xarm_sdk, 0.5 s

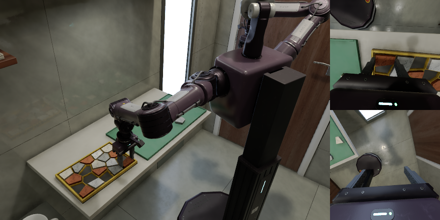R 355 -365 313, 0 0 -100, 0 -100 0, 110. L 231 487 32, 0 0 -100, -25 97 0, 55. Base. Camera -572 862 908, 67 -48 -56, -56 -82 3
right.set_servo_cartesian([354.9, -364.7, 313.1, -180.0, 0.1, 0.0])
right.set_gripper_position(850)
left.set_servo_cartesian([231.1, 486.8, 32.5, 179.8, 0.0, -165.3])
left.set_gripper_position(424)
base.move(0.0, 0.0, 0.0)

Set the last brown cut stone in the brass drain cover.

right.set_servo_cartesian([354.5, -364.8, 313.2, -179.9, 0.0, 0.0])
left.set_servo_cartesian([230.6, 486.8, 31.8, 179.8, 0.0, -165.2])
left.set_gripper_position(540)
base.move(-0.1, 0.0, 0.0)
